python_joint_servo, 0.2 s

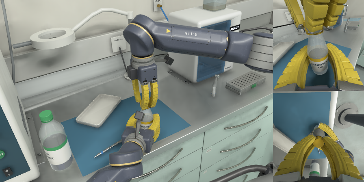R joints 81 -3 -76 73 -148 126 111, 602 133 133, -1 1 -100, -99 -13 1, 20. L joints 26 43 -54 116 -11 -32 -107, 621 121 52, 85 -52 -12, -52 -85 0, 40. Camera -9 295 581, 83 -18 -53, -26 -96 -7
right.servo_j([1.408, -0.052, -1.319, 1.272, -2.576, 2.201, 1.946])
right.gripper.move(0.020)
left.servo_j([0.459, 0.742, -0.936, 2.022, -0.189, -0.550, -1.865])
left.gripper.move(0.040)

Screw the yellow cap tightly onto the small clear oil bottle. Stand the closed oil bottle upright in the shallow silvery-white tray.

right.servo_j([1.404, -0.048, -1.337, 1.270, -2.567, 2.177, 2.006])
right.gripper.move(0.000)
left.servo_j([0.451, 0.744, -0.933, 2.036, -0.185, -0.573, -1.862])
left.gripper.move(0.031)
